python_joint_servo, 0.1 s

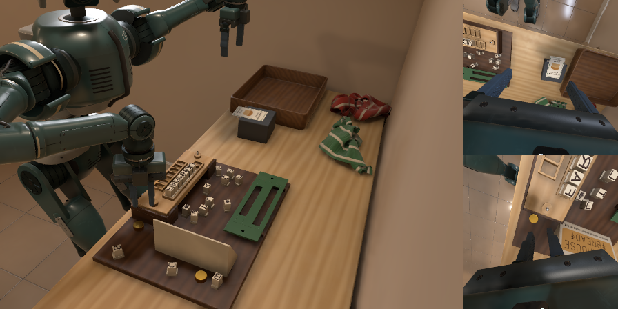R joints 102 63 -107 127 -89 82 -60, 356 -238 113, 0 0 -100, 84 55 0, 26. L joints 122 62 -87 112 -63 112 -124, 356 278 335, 0 0 -100, 0 100 0, 110. Torso joints 359. Base. Camera 781 -811 715, -29 78 -55, 92 38 6
right.servo_j([1.789, 1.094, -1.868, 2.221, -1.551, 1.425, -1.043])
right.gripper.move(0.026)
left.servo_j([2.130, 1.089, -1.525, 1.959, -1.098, 1.958, -2.170])
left.gripper.move(0.110)
torso.move(0.359)
base.move(0.000, 0.000, 0.000)

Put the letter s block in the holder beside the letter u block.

right.servo_j([1.758, 1.273, -1.892, 2.218, -1.617, 1.427, -1.370])
left.servo_j([2.130, 1.088, -1.525, 1.959, -1.099, 1.958, -2.170])
